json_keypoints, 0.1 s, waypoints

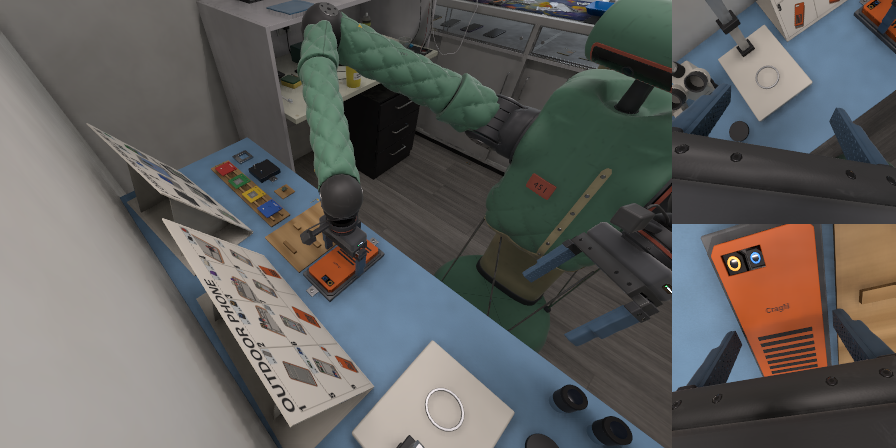R 639 -259 860, 0 1 -100, 5 -100 -1, 101. L 553 114 1067, 62 -27 -73, -65 -70 -30, 110. Base. Camera 914 77 1483, -40 -52 -75, -77 64 -4
{"right": {"points": [639.5, -260.1, 979.6, 636.5, -198.8, 859.9, 642.1, -320.1, 859.3]}, "left": {"points": [478.1, 146.4, 1154.6, 510.2, 68.3, 1047.4, 595.2, 158.9, 1085.8]}, "base": [0.0, 0.0, 0.000]}

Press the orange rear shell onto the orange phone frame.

{"right": {"points": [638.5, -261.6, 996.7, 635.7, -198.8, 876.9, 642.0, -323.5, 876.5]}, "left": {"points": [478.2, 146.6, 1154.7, 510.1, 68.3, 1047.6, 595.1, 159.1, 1085.5]}, "base": [0.0, 0.3, 0.001]}
